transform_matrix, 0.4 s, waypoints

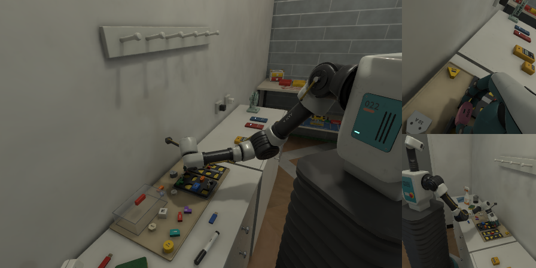R 370 -572 882, 19 -18 -97, -64 -77 1, 34, tips 14 21 124, 24 69 126, 6 70 125, -10 40 59, -21 40 53. Base. Camera 545 267 1487, -26 -86 -45, -95 30 -3
matrix: 0.746 -0.637 0.193 0.370 -0.613 -0.770 -0.176 -0.572 0.261 0.013 -0.965 0.882; gripper: 0.034; thumb: 0.014 0.021 0.124; index: 0.024 0.069 0.126; middle: 0.006 0.070 0.125; ring: -0.010 0.040 0.059; little: -0.021 0.040 0.053
base: 0.000 0.000 0.000

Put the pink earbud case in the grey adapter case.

matrix: 0.682 -0.712 0.166 0.351 -0.687 -0.702 -0.188 -0.512 0.251 0.014 -0.968 0.877; gripper: 0.019; thumb: 0.016 0.037 0.121; index: 0.023 0.060 0.124; middle: 0.006 0.064 0.123; ring: -0.011 0.042 0.057; little: -0.021 0.040 0.052
